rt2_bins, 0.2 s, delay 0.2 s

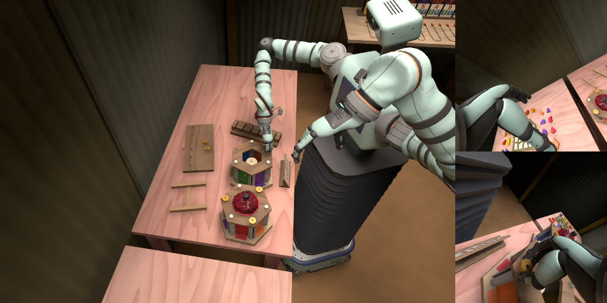R 335 -112 1022, 0 -1 -100, 19 98 -1, 17, tips 12 24 104, 22 54 106, 4 53 105. L 420 343 1529, 0 0 -100, -100 0 0, 81, tips 13 10 103, 18 -89 104, 3 -90 105. Base. Camera 685 683 1987, -13 -64 -76, -97 24 -3

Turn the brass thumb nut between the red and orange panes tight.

0 128 128 128 128 128 127 249 128 128 128 128 128 128 128 128 128 128 128 128 128 128 128 0 128 128 128 128 128 128 128 128 128 128 128 128
